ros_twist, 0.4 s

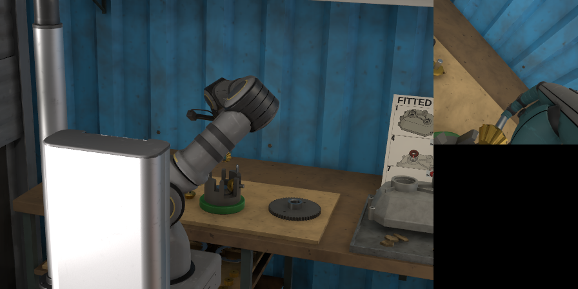R 539 9 147, 2 0 -100, 100 1 2, 25, tips 12 13 104, 13 64 105, 6 38 53. Base. Camera -1179 -529 760, 90 30 -31, 32 -95 2

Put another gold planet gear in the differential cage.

twist: {linear: {x: 0.000, y: -0.001, z: -0.002}, angular: {x: 0.00, y: 0.00, z: -0.01}}
gripper: {position: 0.010}
thumb: {thumb_x: 0.000, thumb_y: 0.000, thumb_z: 0.000}
index: {index_x: 0.000, index_y: 0.000, index_z: 0.000}
middle: {middle_x: 0.000, middle_y: 0.000, middle_z: 0.000}
cmd_vel: {linear: {x: 0.000, y: 0.000}, angular: {z: 0.000}}
